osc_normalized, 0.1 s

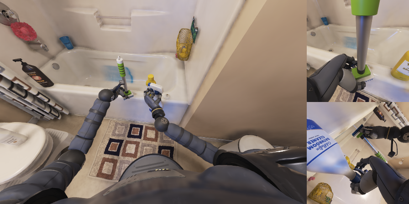R 536 -99 665, 86 -51 6, 51 86 -5, 45, tips 16 17 124, 25 76 125, 8 80 125, -10 43 56, -22 42 51. L 628 99 570, 17 -48 -86, -93 -36 2, 48, tips 16 -14 124, 21 -78 125, 4 -77 126, -12 -77 122, -28 -89 109. Base. Head -10 54. Camera 123 -13 1138, 58 -10 -81, -17 -99 0

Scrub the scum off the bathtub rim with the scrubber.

[0.003, -0.001, 0.073, 0.015, 0.011, 0.079, 0.36, 0.000, 0.000, 0.000, 0.000, 0.000, 0.000, 0.000, 0.000, 0.000, 0.000, 0.000, 0.000, 0.000, 0.000, 0.000, -0.145, 0.029, 0.013, 0.015, 0.004, -0.032, 0.31, 0.000, 0.000, 0.000, 0.000, 0.000, 0.000, 0.000, 0.000, 0.000, 0.000, 0.000, 0.000, 0.000, 0.000, 0.000, 0.000, 0.000, 0.000, 0.000, 0.000]
